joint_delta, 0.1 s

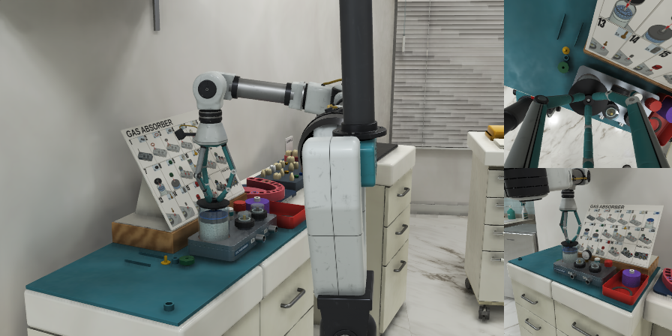R joints 73 95 -62 99 -88 97 -63, 389 -531 165, 0 0 -100, -38 -92 0, 17, tips 0 -13 198, 13 9 199, -13 8 199. Torso joints 324. Base. Camera -52 1101 665, 19 -95 -24, -98 -20 -1

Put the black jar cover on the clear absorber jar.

R497501496501499493500485t500512496i480490492m522488491 B500500500
